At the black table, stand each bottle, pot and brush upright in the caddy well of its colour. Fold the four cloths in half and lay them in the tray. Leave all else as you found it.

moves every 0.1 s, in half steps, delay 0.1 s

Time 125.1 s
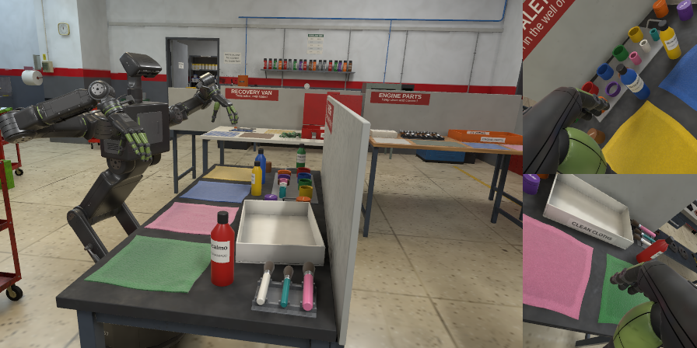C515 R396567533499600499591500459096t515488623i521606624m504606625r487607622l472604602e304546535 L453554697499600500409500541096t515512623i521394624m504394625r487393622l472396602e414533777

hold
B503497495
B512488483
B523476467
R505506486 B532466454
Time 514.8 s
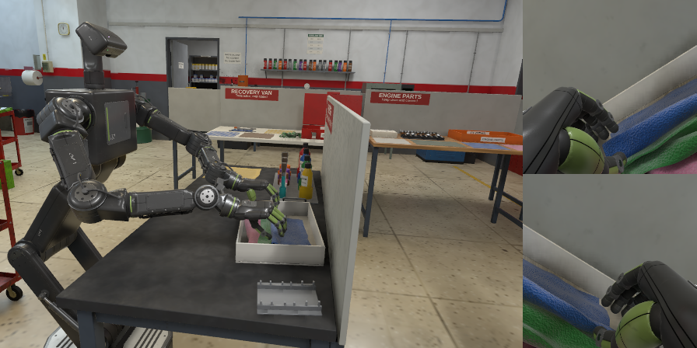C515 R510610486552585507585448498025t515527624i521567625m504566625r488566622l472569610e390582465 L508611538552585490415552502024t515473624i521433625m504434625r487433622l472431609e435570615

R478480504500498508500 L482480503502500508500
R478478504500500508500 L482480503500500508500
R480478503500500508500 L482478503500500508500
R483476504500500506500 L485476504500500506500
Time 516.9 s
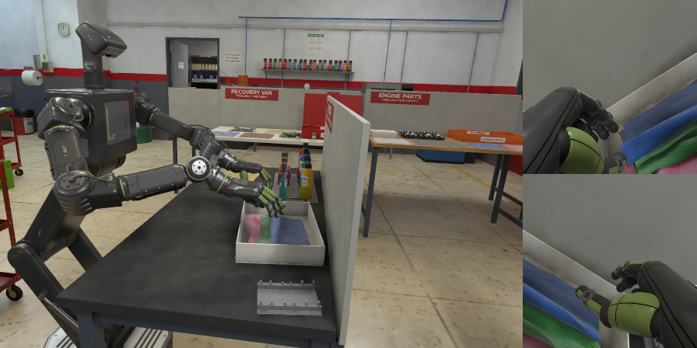C515 R501597487541591508591459498041t570573599i525630610m504628622r484614619l465594606e388573457 L501597538540591491409541502024t515473624i521433625m504434625r487433622l472431609e437565619

Rt489530475i501511490l496525483
Rt490512491i499502497m500502498r499508493l500508493
Rt496496505i494483514m500479515r500493506l501501499
Rt494481512i491451526m499432519r502455522l502482511
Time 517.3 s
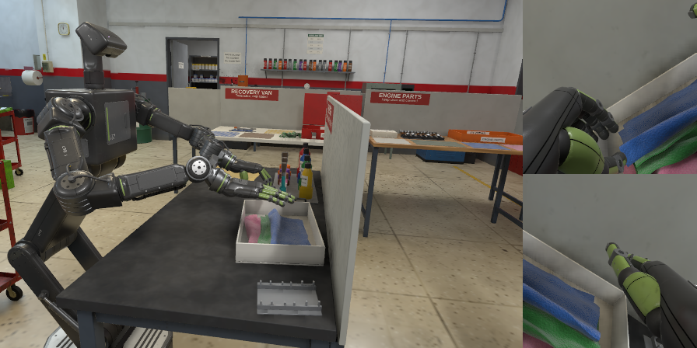C515 R501597487541591508591459498027t559602574i526639603m504649607r483642600l461619589e388573457 L501597538540591491409541502024t515473624i521433625m504434625r487433622l472431609e437565619

Rt486467513i492422522m501403487r505413504l508445511
Rt474457505i497432509m502418459r507410466l515424484
Rt470460495i499460499m503458455r506442449l514440461
Rm501490476l511474463
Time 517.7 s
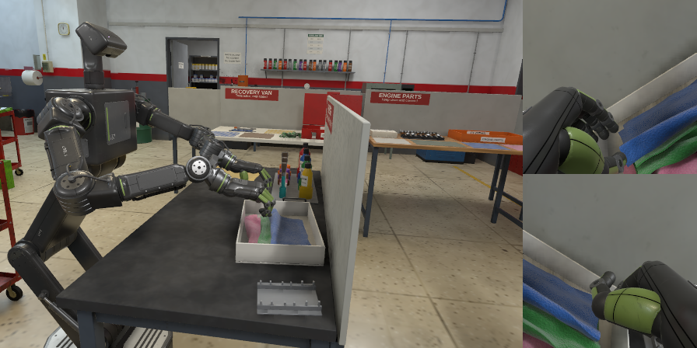C515 R501597487541591508591459498000t540566587i517560628m505547592r489547594l469550591e388573457 L501597538540591491409541502024t515473624i521433625m504434625r487433622l472431609e437565619

Rt487485495i500495499m500498492l504496483
Rt495497497i501496499m500500494r500500494l501499494
Rt497498499i501496499r500500496l500500496e503490495
R499496502t499499499i500496499e504472484
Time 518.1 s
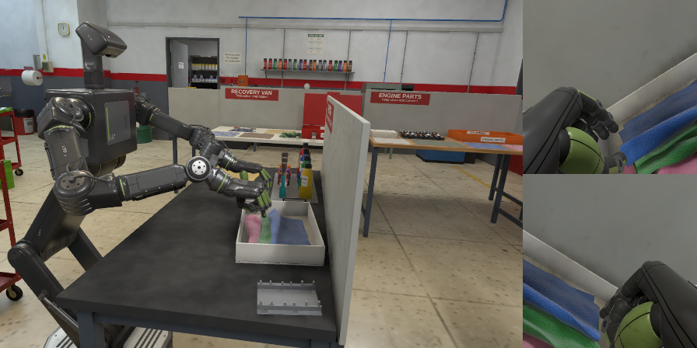C515 R501597487541591508591459498000t522546581i517551626m506543576r490540568l478538562e388573457 L501597538540591491409541502024t515473624i521433625m504434625r487433622l472431609e437565619

Re505460480
Rl500500499e505454480
Re508452482
Re506454484
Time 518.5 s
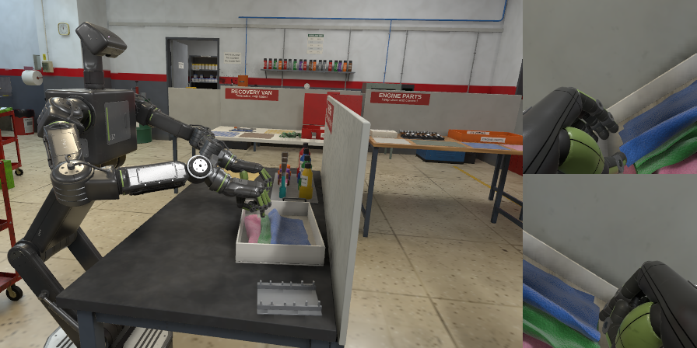C515 R501597487541591508591459498000t521545580i517548625m506544574r490540566l478539560e388566453 L501597538540591491409541502024t515473624i521433625m504434625r487433622l472431609e437565619

Re509454487
Re510456491
Re511458493
Re511458495
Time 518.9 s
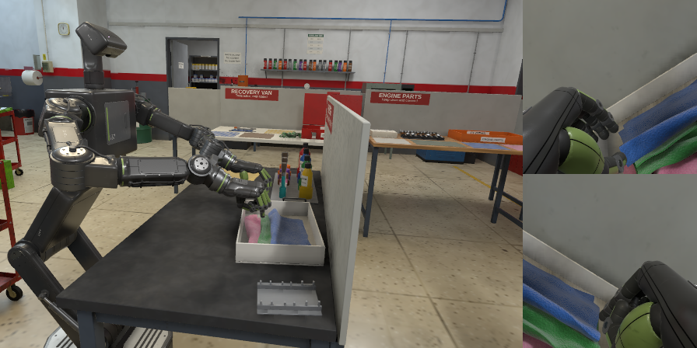C515 R501597487541591508591459498000t521545580i517548625m506544574r490540566l478539560e390556450 L501597538540591491409541502024t515473624i521433625m504434625r487433622l472431609e437565619

Re512460497
R499496502500502500500e515460500
Re515460502
Re513460503
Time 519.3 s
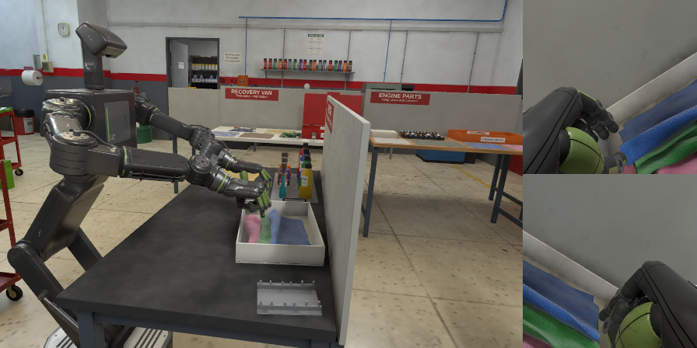C515 R501597487541591508591459498000t521545580i517548625m506544574r490540566l478539560e392547449 L501597538540591491409541502024t515473624i521433625m504434625r487433622l472431609e437565619

Re514462505
R502498501e517470508
R511498501e519484512
R520504499500500498500e522498515
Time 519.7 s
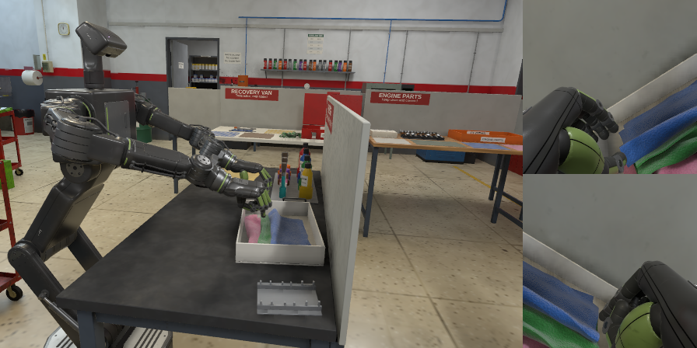C515 R501597486541591508591459498000t521545580i517548625m506544574r490540566l478539560e394539449 L501597538540591491409541502024t515473624i521433625m504434625r487433622l472431609e437565619

R530504494e525504518
R538506494
R546508494
R550510493500500498500
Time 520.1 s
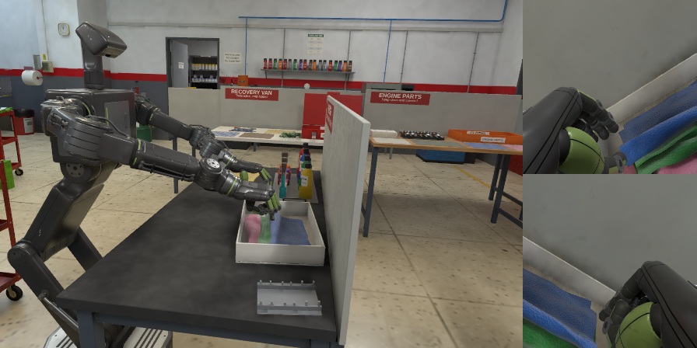C515 R509599485541591508591459498000t521545580i517548625m506544574r490540566l478539560e399539453 L501597538540591491409541502024t515473624i521433625m504434625r487433622l472431609e437565619

R550510493
R546514492
R542520495
R536528497500500498500
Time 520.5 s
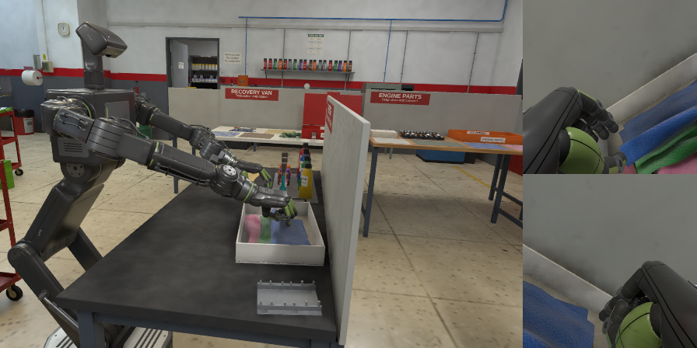C515 R520603483542591508591458498000t521545580i517548625m506544574r490540566l478539560e408540461 L501597538540591491409541502024t515473624i521433625m504434625r487433622l472431609e437565619

R531536498
R525538500
R521534503
R517530502500502498500
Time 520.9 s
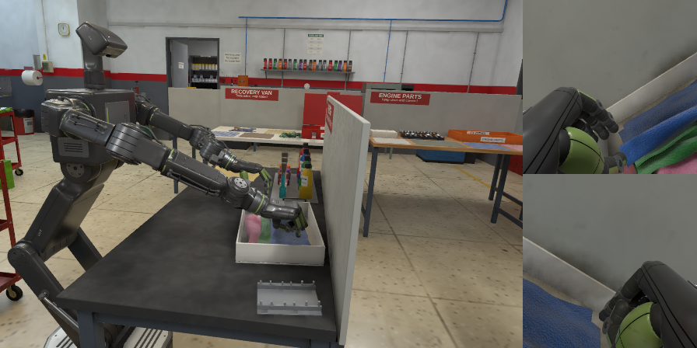C515 R527611483542591508591458499000t521545580i517548625m506544574r490540566l478539560e415545471 L501597538540591491409541502024t515473624i521433625m504434625r487433622l472431609e437565619

R515524500
R509520502
R507510504
R501508504
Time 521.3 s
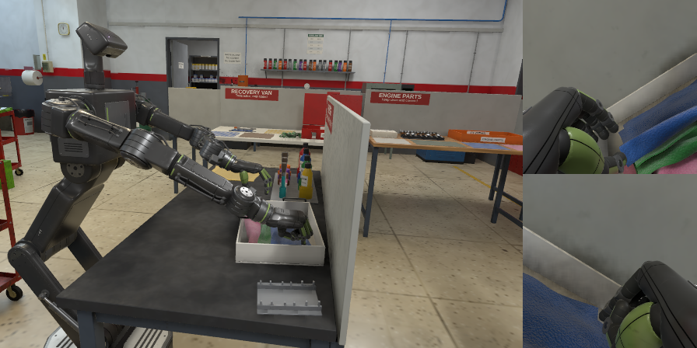C515 R531617483542590508591458498000t521545580i517548625m506544574r490540566l478539560e420550481 L501597538540591491409541502024t515473624i521433625m504434625r487433622l472431609e437565619

hold
hold
hold
R495496503
hold
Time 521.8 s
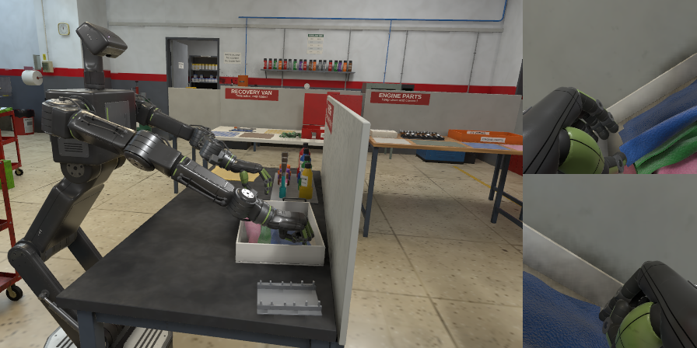C515 R531618483542590508591458498000t521545580i517548625m506544574r490540566l478539560e421551485 L501597538540591491409541502024t515473624i521433625m504434625r487433622l472431609e437565619

L499496502
R495494503e500502498 Le504498499
Re499502490 Le506502499
R492494502e498502486 L497496503e506510500
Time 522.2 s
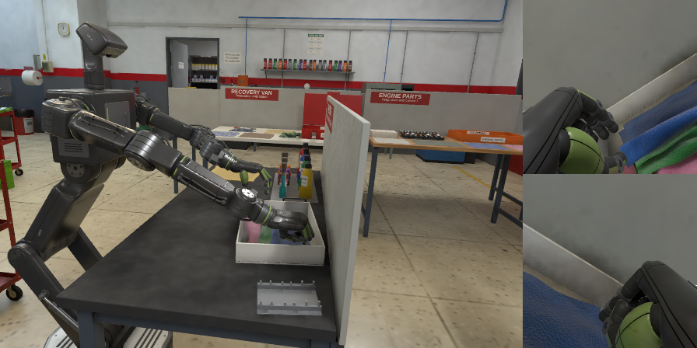C515 R531618483542590508591458498000t521545580i517548625m506544574r490540566l478539560e421551484 L501597538540591491409541502024t515473624i521433625m504434625r487433622l472431609e438565619

Re498502484 Le506516499
Re499502488 Le506518499
Re499504490 Le506520499
R495496503e500504494 Le506520499
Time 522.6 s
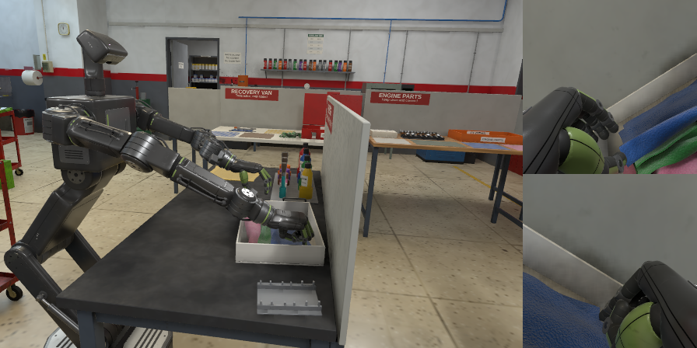C515 R531618483542590508591458498000t521545580i517548625m506544574r490540566l478539560e420552480 L500597538540591491409541502024t515473624i521433625m504434625r487433622l472431609e439569619

Re501504496 Le506520499
Re502504500 Le505516497
L499498502
R495498503e503502503 L498498500e501506498
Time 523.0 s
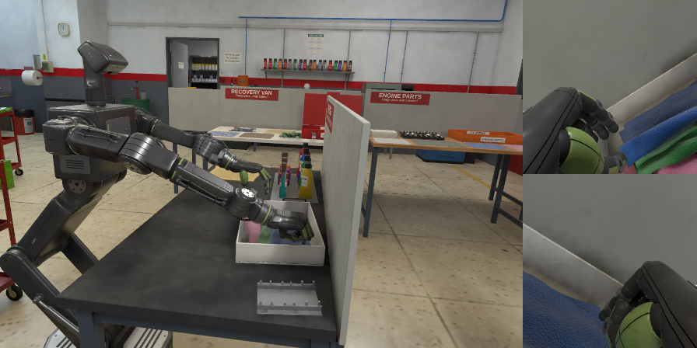C515 R531618483542590507591458498000t521545580i517548625m506544574r490540566l478539560e420552478 L501597538540591491409541502024t515473624i521433625m504434625r487433622l472431609e440572619

Re501502504
R495502503
hold
hold
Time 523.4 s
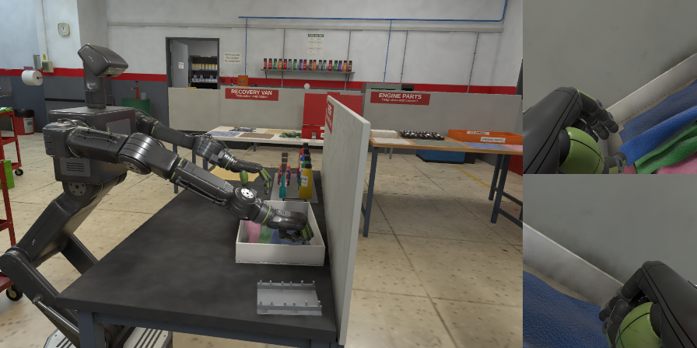C515 R531618483542590507591458498000t521545580i517548625m506544574r490540566l478539560e420552478 L501597538540591491409541502024t515473624i521433625m504434625r487433622l472431609e440572619

hold
R495500503
R493502504
R492504502
R494504501
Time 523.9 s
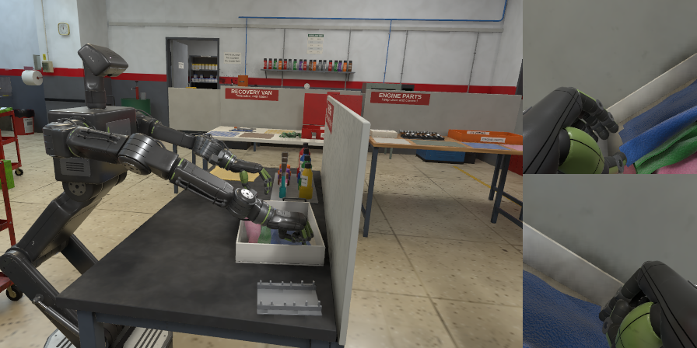C515 R531618483542590508591458498000t521545580i517548625m506544574r490540566l478539560e419553478 L501597538540591491409541502024t515473624i521433625m504434625r487433622l472431609e440572619

R495502503
hold
hold
hold
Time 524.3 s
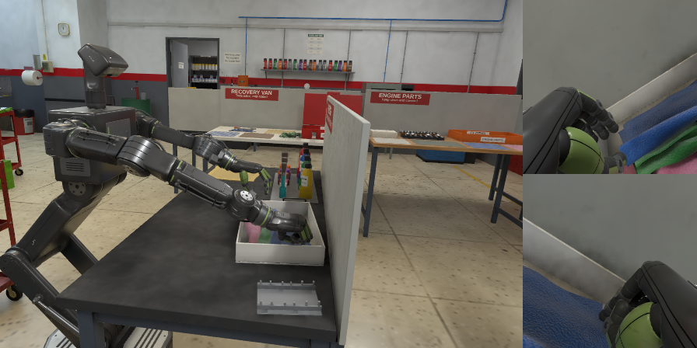C515 R531619483542590507591458498000t521545580i517548625m506544574r490540566l478539560e419554477 L501597538540591491409541502024t515473624i521433625m504434625r487433622l472431609e440572619

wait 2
R494498501
hold
R493498504
hold
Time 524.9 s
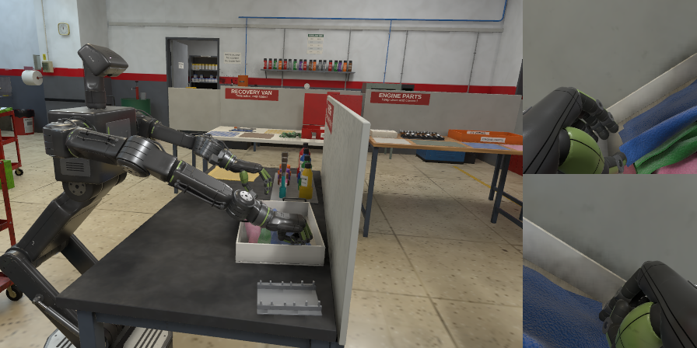C515 R530619483542590507591458498000t521545580i517548625m506544574r490540566l478539560e419554477 L501597538540591491409541502024t515473624i521433625m504434625r487433622l472431609e440572619

hold
R497500503
R497502503
hold
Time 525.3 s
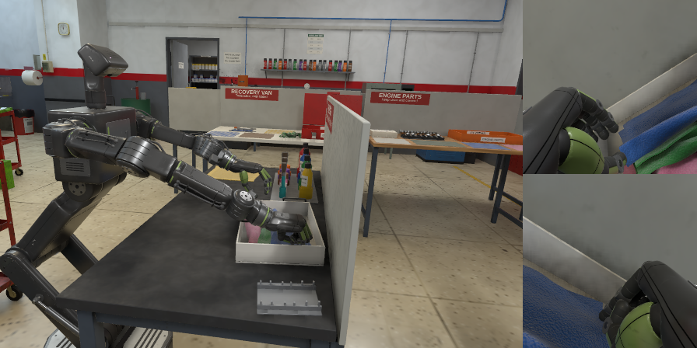C515 R530620483542590507591458498000t521545580i517548625m506544574r490540566l478539560e419554476 L501597538540591491409541502024t515473624i521433625m504434625r487433622l472431609e440572619

hold
hold
R494498501
R494500501
hold
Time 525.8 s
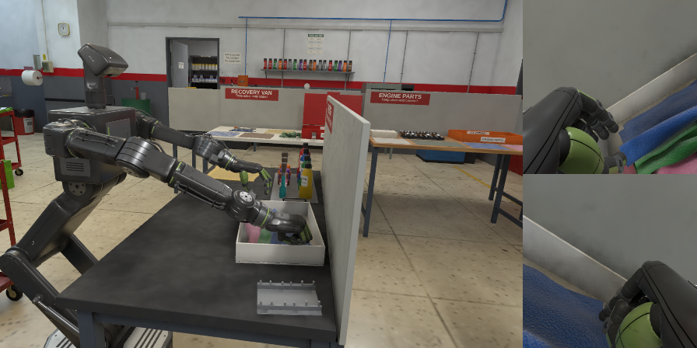C515 R530620483542590508591458498000t521545580i517548625m506544574r490540566l478539560e419554477 L501597538540591491409541502024t515473624i521433625m504434625r487433622l472431609e440572619

R497500503
hold
hold
hold
R495500503
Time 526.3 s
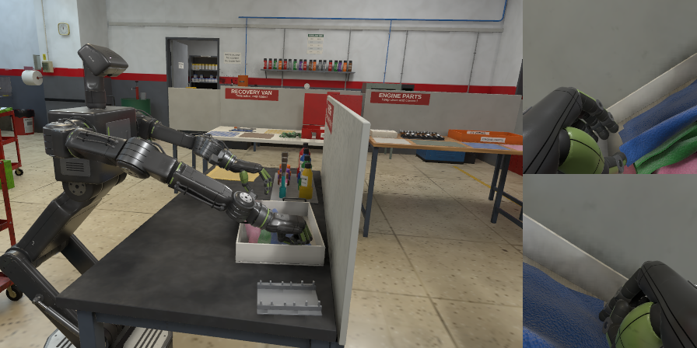C515 R530620483542590508591458498000t521545580i517548624m506544574r490540566l478539560e419555477 L501597538540591491409541502024t515473624i521433625m504434625r487433622l472431609e440572619

hold
R497500503
R497498503
hold
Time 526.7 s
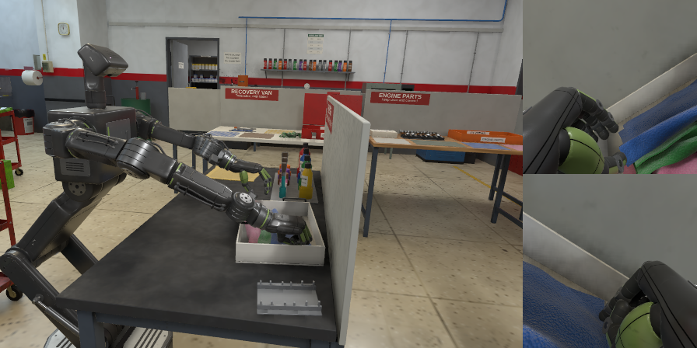C515 R530621483542590508591458498000t521545580i517548624m506544574r490540566l478539560e419555477 L501597538540591491409541502024t515473624i521433625m504434625r487433622l472431609e440572619

hold
R497500503i500501500
R497502503
hold
hold
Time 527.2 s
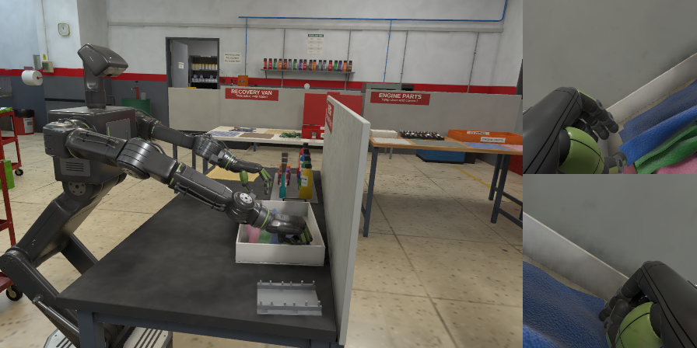C515 R530621483543590508591458498000t521545580i517548624m506544574r490540566l478539560e419555477 L501597538540591491409541502024t515473624i521433625m504434625r487433622l472431609e440572619

hold
R495502503
Ri500499500
R497502503
hold
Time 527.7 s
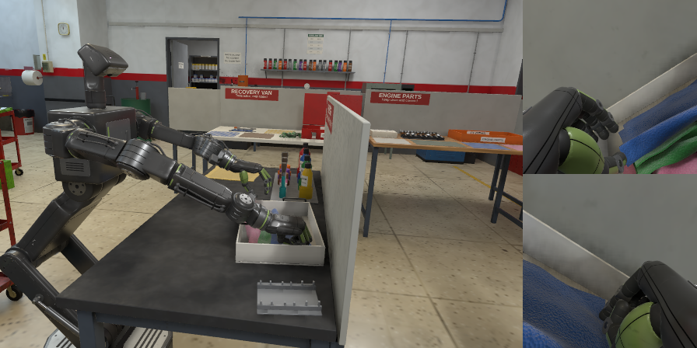C515 R530621483543590507590457498000t521545580i517548624m506544574r490540566l478539560e419556477 L501597538540591491409541502024t515473624i521433625m504434625r487433622l472431609e440572619

hold
L499498502
Ri500500499
R499500504
R501500506i500499499
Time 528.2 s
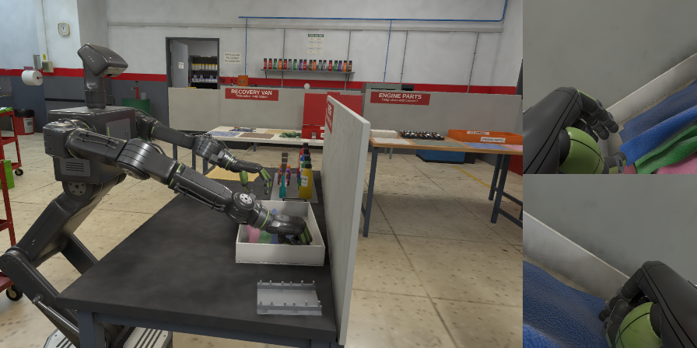C515 R530621483543590508590457498000t521545580i517547624m506544574r490540566l478539560e419556477 L500597538540591491409541502024t515473624i521433625m504434625r487433622l472431609e440572619

R504500507i500498499
R504500507i500498499
R504500507i501496499
R506500507i501495499
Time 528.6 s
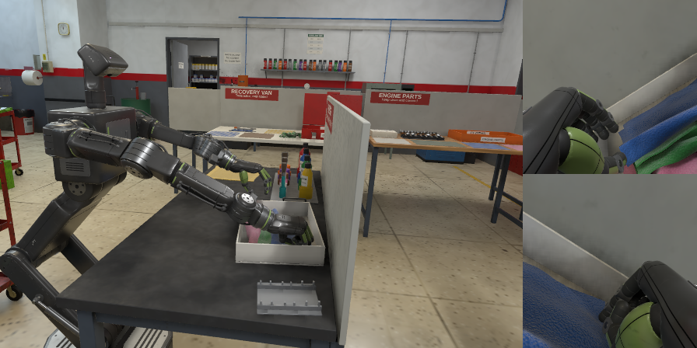C515 R532621483542590507591458498000t521545580i518545623m506544574r490540566l478539560e421556480 L500597538540591491409541502024t515473624i521433625m504434625r487433622l472431609e440572619

R506500507i501495498
R504500507i501496498
R500500508i500498499
hold
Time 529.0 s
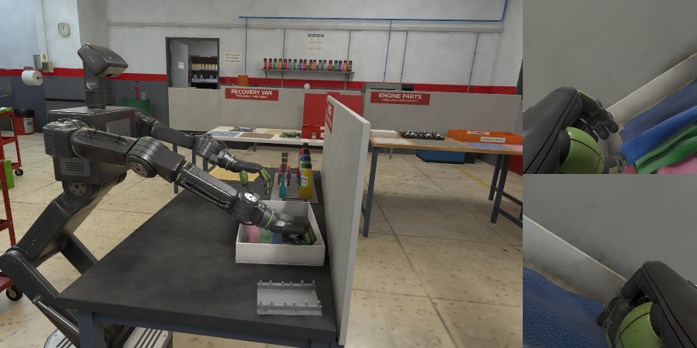C515 R533621484542590507591458498000t521545580i519540621m506544574r490540566l478539560e423556485 L500597538540591491409541502024t515473624i521433625m504434625r487433622l472431609e440572619

hold
hold
R494498501i500501500
R492498502
